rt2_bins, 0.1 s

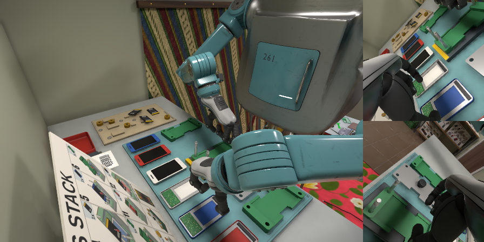R 382 1 94, 0 -9 -100, 2 100 -9, 26, tips 16 18 106, 16 75 108, 6 44 75. L 547 128 77, 0 0 -100, 1 100 0, 40, tips 15 -9 116, 15 -85 117, 6 -43 74. Base. Camera 752 322 443, -49 -70 -52, -82 57 0

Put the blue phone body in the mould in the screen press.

0 131 114 140 130 128 120 185 128 128 128 128 128 128 128 128 128 128 128 122 128 128 128 148 128 128 128 128 128 128 128 128 128 128 128 128
